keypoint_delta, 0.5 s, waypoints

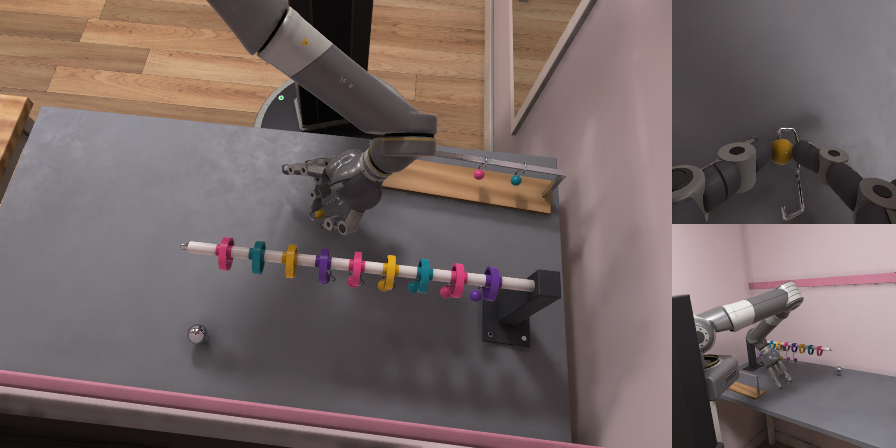R -29 923 408, -52 85 -10, -45 -18 88, 15, tips 0 -22 176, 30 106 172, 0 17 178, -30 104 172. Base. Camera 1784, 0 92 38, 100 0 0

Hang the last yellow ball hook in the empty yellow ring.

R510490510485487491490486455t500510496i500497502m500485494r500492504 B501500500
